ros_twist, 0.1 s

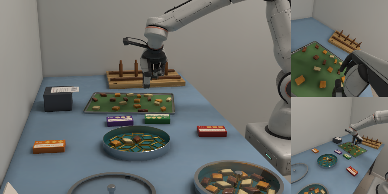R 543 -321 82, 7 1 -100, -13 -99 -2, 17, tips 24 40 155, 24 94 157, 9 62 105, -14 57 94, -30 55 84. Base. Camera 777 1225 526, -14 -94 -30, -99 15 0

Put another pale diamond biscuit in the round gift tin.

twist: {linear: {x: -0.054, y: -0.224, z: -0.028}, angular: {x: 0.00, y: 0.08, z: -0.53}}
gripper: {position: 0.016}
thumb: {thumb_x: 0.000, thumb_y: 0.000, thumb_z: 0.000}
index: {index_x: 0.000, index_y: 0.000, index_z: 0.000}
middle: {middle_x: 0.000, middle_y: 0.000, middle_z: 0.000}
ring: {ring_x: 0.000, ring_y: 0.000, ring_z: 0.000}
little: {little_x: 0.000, little_y: 0.000, little_z: 0.000}
cmd_vel: {linear: {x: 0.000, y: 0.000}, angular: {z: 0.00}}
